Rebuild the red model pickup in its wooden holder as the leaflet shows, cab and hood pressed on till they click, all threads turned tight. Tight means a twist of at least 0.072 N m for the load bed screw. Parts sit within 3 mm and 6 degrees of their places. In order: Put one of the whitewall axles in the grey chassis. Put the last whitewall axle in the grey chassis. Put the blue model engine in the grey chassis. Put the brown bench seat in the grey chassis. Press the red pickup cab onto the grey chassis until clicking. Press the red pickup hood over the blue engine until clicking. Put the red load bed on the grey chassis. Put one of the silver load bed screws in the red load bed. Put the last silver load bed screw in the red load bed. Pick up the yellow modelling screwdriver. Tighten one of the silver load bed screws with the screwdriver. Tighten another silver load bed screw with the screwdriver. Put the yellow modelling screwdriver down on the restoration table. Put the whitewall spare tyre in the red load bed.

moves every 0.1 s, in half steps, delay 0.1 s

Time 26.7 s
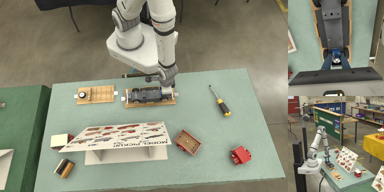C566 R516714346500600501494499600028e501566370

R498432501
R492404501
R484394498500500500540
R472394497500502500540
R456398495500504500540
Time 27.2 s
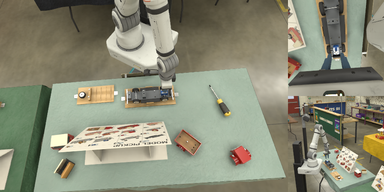C566 R516698347500600500494500600028e490555385

R439404492500504500540
R416416489501506502540
R393432486501508502535
R375450486501510502500
R366470483501512502500
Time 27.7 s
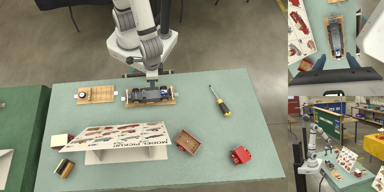C566 R500673344500600500498500600067e474548407

R362486481501512502500
R360496475499512503500
R360500471499512503500
R361500464499512503500
R365500453502512504500
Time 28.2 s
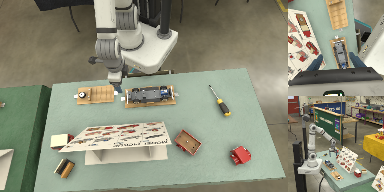C566 R461668339501600500510500600088e468547409

R369502442502512504500
R376502428499512503500
R384502418499514503500
R393500408499514503500
R403502396501512502500
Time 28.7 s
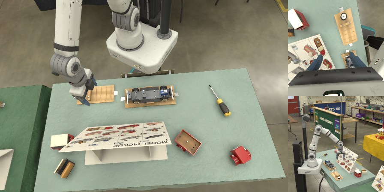C566 R429667323501600500521500598088e457552391

R415502384501512502500
R427502377499512503500
R438502372498512501500
R447502368498512501500
R453502365498512501500
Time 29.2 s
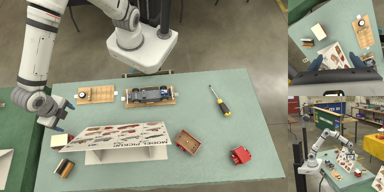C566 R408667293500600501531499595088e443565367

R455502365498512501500
R457510375498512501500
R462524386498510501500
R468536398498508501500
R477556420498506501500
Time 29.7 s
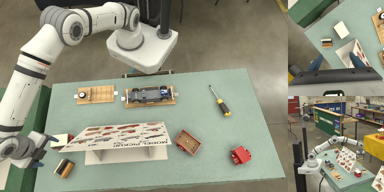C566 R397668263500600501540499591088e434592343

R487574442498504501500
R495586465
R500592480500502500500
R502594490
R504590494
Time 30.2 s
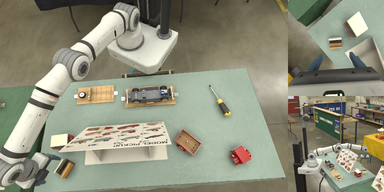C566 R393688246500600501544499590088e430620331

R505576498498500501500
R504558498
R502530499
R500510500
hold
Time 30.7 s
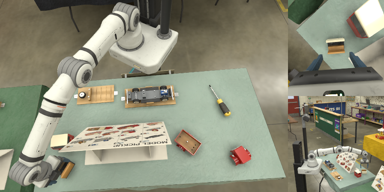C566 R394706246500600500544500590088e430627329

hold
R499520503497500493496
R497542503494500487500
R497556503496500491500
R499558498497500497496
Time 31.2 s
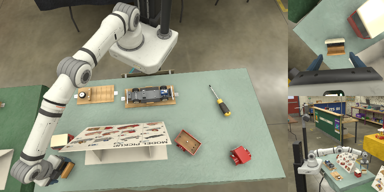C566 R394710246505600498545500590084e428629330

R502556499
R500546500500500500496
R501528502
hold
hold
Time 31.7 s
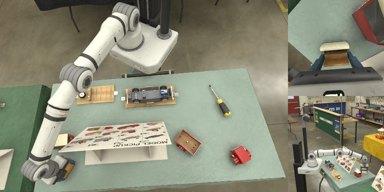C566 R394722246506600497545500590076e427636329

R500498500500500500496
hold
R500500500500500500496
hold
R500498500500500500496
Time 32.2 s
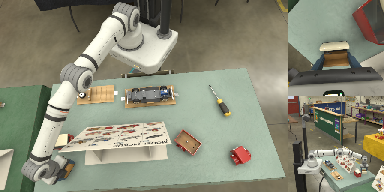C566 R394723246506600497545500590070e427637329

hold
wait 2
R496474502
R494444505
R484414514
R479402522500504500500
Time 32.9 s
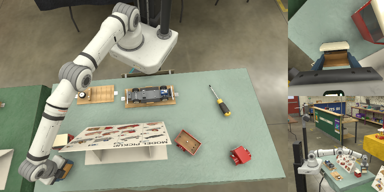C566 R393719246506600497545500590070e427633330

R480402544500514500500
R492414569502524499500
R506440596503538501500
R518468614504548500500
R530488625504556500500
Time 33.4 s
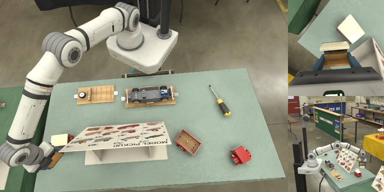C566 R390695260505600496559500580070e427603340

R536496630504560500500
R544500634504562500500
R550500631504564500500
R559500627504568500500
R566502624504570500500
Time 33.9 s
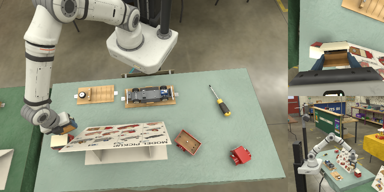C566 R400694294502600497593499538070e434575359

R575502618503570501500
R584502609503570501500
R595500600503570501500
R604500591503572501500
R615500576500570500500
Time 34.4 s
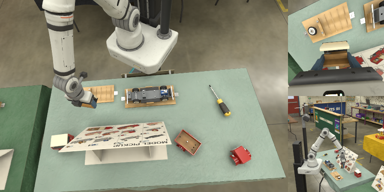C566 R421694324499600498597501475070e446560376

R624500561498568501500
R631500544498564501500
R637502531500562500500
R639502521499560498500
R639500517497558499500
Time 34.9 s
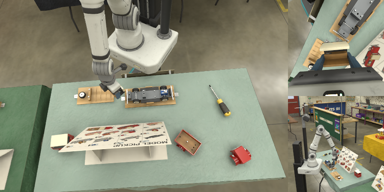C566 R453694340495600499564502424070e463553385

R641500516497558499500
R641502516497558499500
R624520512497550499500
R601542510499540498500
R563556505499526498500
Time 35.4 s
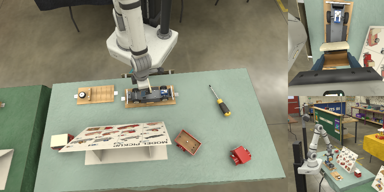C566 R488695345493600499518500402070e479553386

R531558501
R511540500
R504516498
R502502499500500500500
hold
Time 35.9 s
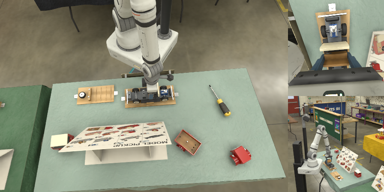C566 R497706345493600499507500400070e488559375

hold
hold
hold
R497510499
R497522499
R498526501500498500500
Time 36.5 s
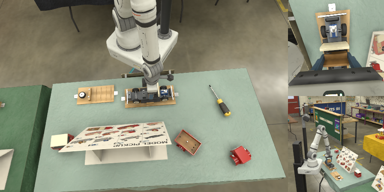C566 R497707345493600499507500400070e488560374

R500524500
R500520500
R500518500
R500516500
R500514500
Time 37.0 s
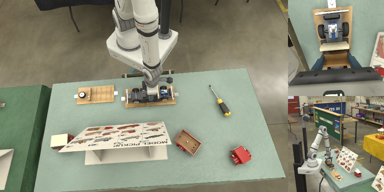C566 R496712345493600500508500400070e491564368

R500510500
hold
hold
hold
R500502500500500500510
R500502500500500500509
